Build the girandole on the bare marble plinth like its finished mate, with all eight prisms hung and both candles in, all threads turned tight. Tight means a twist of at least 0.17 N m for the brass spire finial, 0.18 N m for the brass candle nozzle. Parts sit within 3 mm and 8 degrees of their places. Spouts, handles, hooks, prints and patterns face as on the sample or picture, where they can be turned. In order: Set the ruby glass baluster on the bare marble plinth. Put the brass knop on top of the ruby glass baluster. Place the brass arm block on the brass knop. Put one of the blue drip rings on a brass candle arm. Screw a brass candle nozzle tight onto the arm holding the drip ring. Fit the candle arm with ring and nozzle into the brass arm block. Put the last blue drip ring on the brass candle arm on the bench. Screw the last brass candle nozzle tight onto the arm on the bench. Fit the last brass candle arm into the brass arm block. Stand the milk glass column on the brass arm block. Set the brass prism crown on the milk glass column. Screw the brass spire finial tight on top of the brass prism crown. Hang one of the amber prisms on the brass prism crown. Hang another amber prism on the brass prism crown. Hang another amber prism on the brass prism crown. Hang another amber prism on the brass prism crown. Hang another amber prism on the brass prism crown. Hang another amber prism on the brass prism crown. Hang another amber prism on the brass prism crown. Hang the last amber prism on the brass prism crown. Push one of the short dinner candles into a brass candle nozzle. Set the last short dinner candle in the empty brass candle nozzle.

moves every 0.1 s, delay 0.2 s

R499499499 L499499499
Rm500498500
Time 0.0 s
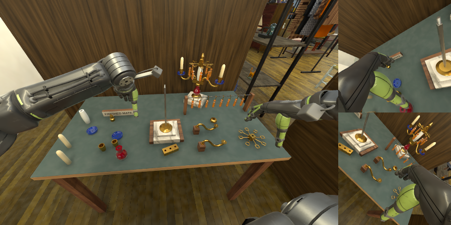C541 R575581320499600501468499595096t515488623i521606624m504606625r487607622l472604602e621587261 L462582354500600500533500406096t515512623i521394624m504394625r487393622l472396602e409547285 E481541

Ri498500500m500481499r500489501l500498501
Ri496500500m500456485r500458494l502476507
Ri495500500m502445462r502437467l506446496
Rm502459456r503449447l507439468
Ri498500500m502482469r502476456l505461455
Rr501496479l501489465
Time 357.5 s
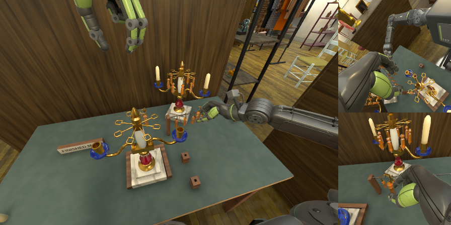C542 R527597348430571492488499599003t515535624i516560626m506545563r490542556l478541551e622564280 L474517315501600500401501511036t515479624i524428625m506427625r490460566l479461560e411512275 E485542

R465480484500473500500e477516533
R464480483500473500500
R463482483500474500500
R464484482500477500500
R466489481500482500500
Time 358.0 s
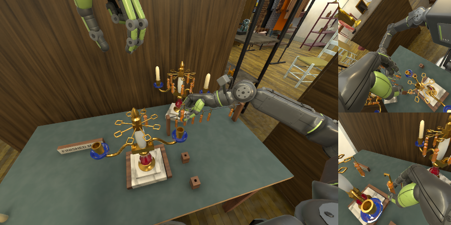C542 R508586339443571458441500581003t515535624i516560626m506545563r490543556l478541551e608574298 L474517315501600500401501511036t515479624i524428625m506427625r490460566l479461560e410512275 E485542

R471496482500489500500
R478501484
R488502490
hold
hold
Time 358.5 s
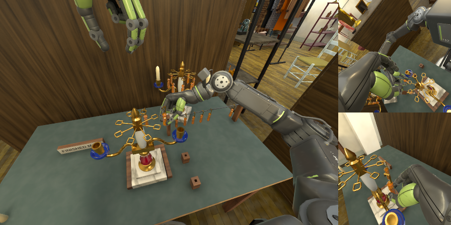C542 R494584330454571446424500565003t515535624i516560626m506545563r490543556l478541551e598577306 L474517315501600500401501511036t515479624i524428625m506427625r490460566l479461560e411511275 E485542

hold
hold
hold
R496499496501502501500
R493499492501505501500
R492500491501506500500
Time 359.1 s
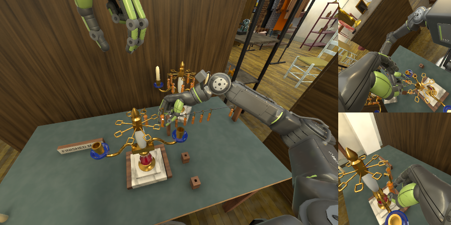C542 R493584329453571447425499566003t515535624i516560626m506545563r490543556l478541551e598577306 L474517315501600500401501511036t515479624i524428625m506427625r490460566l479461560e411511275 E485542

R492499491501505500500
R493499493501503501500
R495501496t503512496
R497503498
R499505498
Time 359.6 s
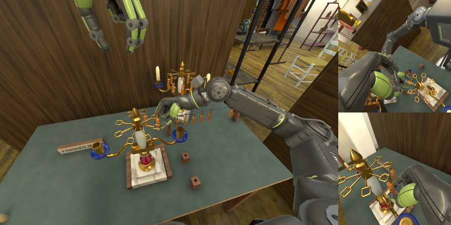C542 R489584326448571452430497571003t516535624i516560626m506545563r490543556l478541551e598577306 L474517315501600500401501511036t515479624i524428625m506427625r490460566l479461560e411511275 E485542

R500506499
R500506499
R500503499
hold
hold
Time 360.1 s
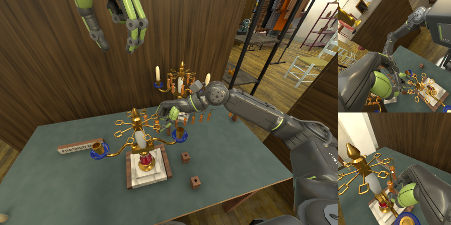C542 R489587326448571452430497571003t517535624i516560626m506545563r490543556l478541551e599579305 L474517315501600500401501511036t515479624i524428625m506427625r490460566l479461560e411511275 E485542

hold
R499498499t501511496
R499497499
R500497499502498501500
R500499499504496502500
R500501499503497502500e501500499
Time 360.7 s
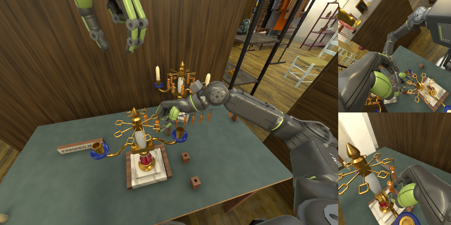C542 R489587326448571452430497571003t517535624i516560626m506545563r490543556l478541551e599578305 L474517315501600500401501511036t515479624i524428625m506427625r490460566l479461560e411511275 E485542

R499502499
R500501499
hold
hold
Rt500512497
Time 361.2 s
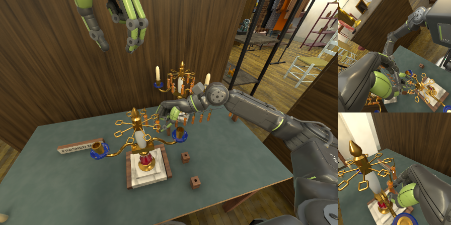C542 R490587326448571452427493568003t517535624i516560626m506545563r490543556l478541551e599579304 L474517315501600500401501511036t515479624i524428625m506427625r490460566l479461560e411511275 E485542

Rt500509498i501490497
Rt500503499i500497499
Rt500499500i500501500
Rt500497500i500503500
Rt500495500i500505500
Rt499489500i499510500m500499505r500498504l500499502
Rt499491500i499508500m500499504r500499504l501498505
Rt499494500m500500506r500498507l500499504
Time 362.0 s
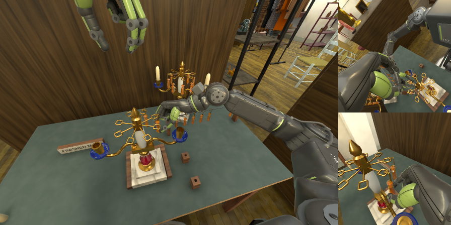C542 R490588326449571452427493568012t517529624i516567626m506544564r490542556l478541551e599579304 L474517315501600500401501511036t515479624i524428625m506427625r490460566l479461560e411511275 E485542

Ri500501500m500500506
Rm500500506r500500504l500500502
R500498500t499500500i500499500m500500502r500500502
R508496508m500500502r500500502l501500502
R517493518500501500500m500500502r500500502l501500502
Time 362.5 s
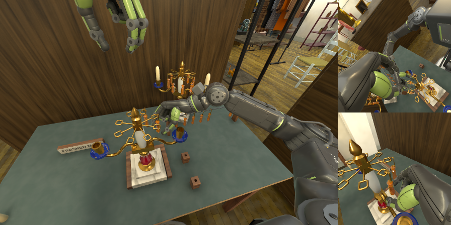C542 R490588326449571452427493568020t516523624i515572626m506544572r490541564l478540556e599579304 L474517315501600500401501511036t515479624i524428625m506427625r490460566l479461560e411511275 E485542

R526491524499505500500
R532492525499510500500r500500501
R535499521499518501500l500499501
R536506515498524502500
R536510511498527502500
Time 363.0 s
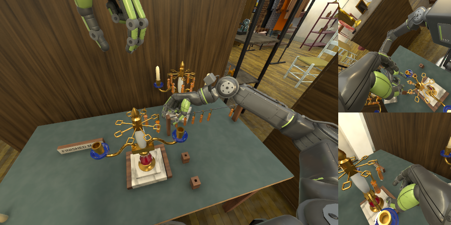C542 R502585338443571458436494576019t515523624i515571626m506544574r490541566l479540559e608575297 L474517315501600500401501511036t515479624i524428625m506427625r490460566l479461560e411511275 E485542

R534510510498527502500
R533511510499527502500
R532512510499527502500
R530512508499527503500
R530512507499526503500
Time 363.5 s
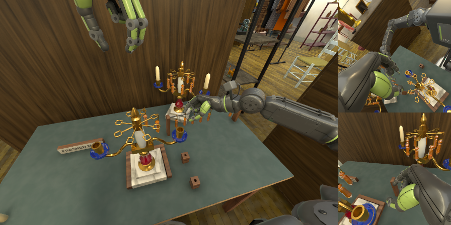C542 R521591346426567489480495598019t515523624i515571626m506544574r490540566l478539559e622563279 L474517315501600500401501511036t515479624i524428625m506427625r490460566l479461560e410512275 E485542

R529512507499526503500
R529511508500527503500
R529511509501527503500
R530511509501528503500
R530512509501528503500
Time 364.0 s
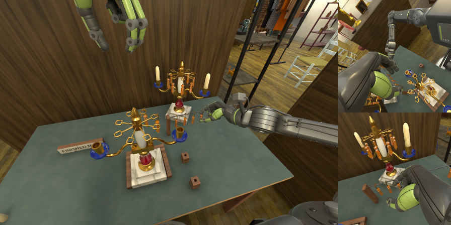C542 R537598352426563525529496596019t515523624i515571626m506544574r490540566l478539559e625555271 L474517315501600500401501511036t515479624i524428625m506427625r490460566l479461560e410512275 E485542

R528512509501528503500
R528512509502528502500
R528512509502527502500
R528513509502527502500
R528514510502528502500
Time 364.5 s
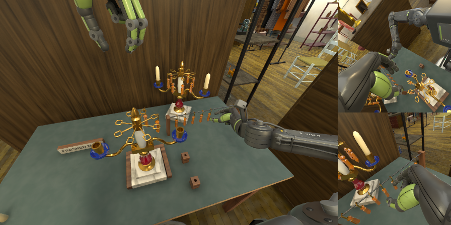C542 R554605358445558560573497569019t515523624i515571626m506544574r490540566l478539559e624561274 L474517315501600500401501511036t515479624i524428625m506427625r490460566l479461560e411512275 E485542

R527514510502528502500e488527518
R527513511502528501500
R527513512503528500500
R527514513503527500500
R525514513502525501500e480534512
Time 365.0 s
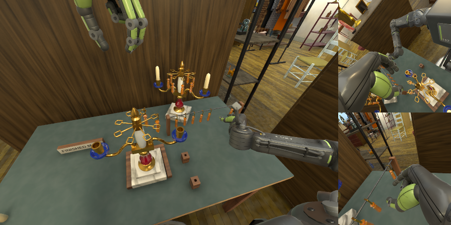C542 R571612365481553582597499523019t515523624i515571626m506544574r490540566l478539559e618576283 L474517315501600500401501511036t515479624i524428625m506427625r490460566l479461560e411511275 E485542

R522513513502523501500e478536509
R517512514502517500500e480531506
R511510516501509499500e483524504
R505506511e490514502
R501502504500501500500
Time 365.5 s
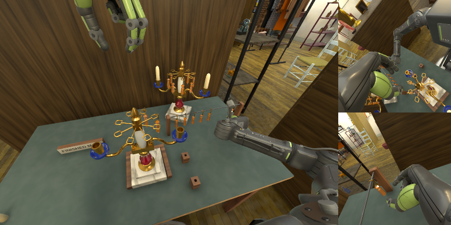C542 R585620373514550586599499484019t515523624i515571626m506544574r490540566l478539559e607592287 L474517315501600500401501511036t515479624i524428625m506427625r490460566l479461560e411511275 E485542

hold
hold
R500502506t500503500i500495499e495506500
R501506513i500496499e491512500
R501508516501500500500t501507499i501492498m500500498r500500498l501501499e488515501
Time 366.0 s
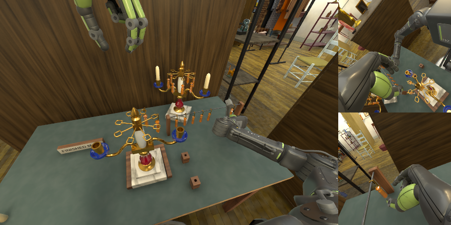C542 R586622376516550585598499482019t515523624i515571626m506544574r490540566l478539559e605595287 L474517315501600500401501511036t515479624i524428625m506427625r490460566l479461560e411511275 E485542

R502508516t500501500i500499500m499500500r501500500l501500500e488515501
R502506514t500504499i500496499m500500499r500500499l501500499e489512501
R502503511t499500500i499502501m500500501r500500501l500500501e491508502
R501501506t500505499i500496499m500500499r500500499l500500499e495504501
Rt500500501i500501500m500500501r500500501l500500501
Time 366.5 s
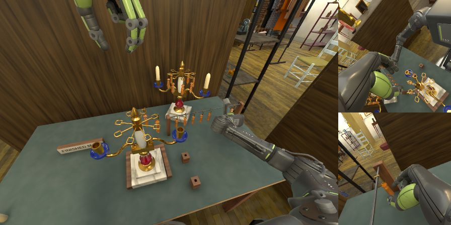C542 R587626385516550585598500482010t515529623i516565624m506543573r490540565l479539559e599601288 L474517315501600500401501511036t515479624i524428625m506427625r490460566l479461560e411511275 E485542

Rt501505499i501495499m500500499r500500499l500500499
Rt500499501i500501501m500500501r500500501l500500501
Rt500503501i499499501m500500501
Ri499499501
Rt500504500i500497500
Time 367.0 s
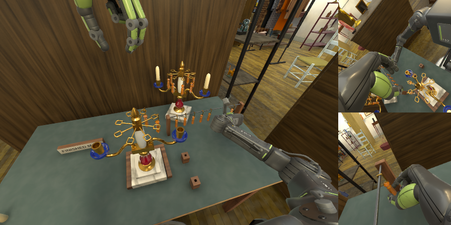C542 R588627386516550585598500482008t515531624i516564625m506543573r490540566l478539559e599602288 L474517315501600500401501511036t515479624i524428625m506427625r490460566l479461560e411511275 E485542

Rt500505500i501496500
R499498499t500503500i501495500
Rt500504499i500496499r500500499
Rt501509497i501492497m500500497r500500497l501500498
Rt501514495i501488495
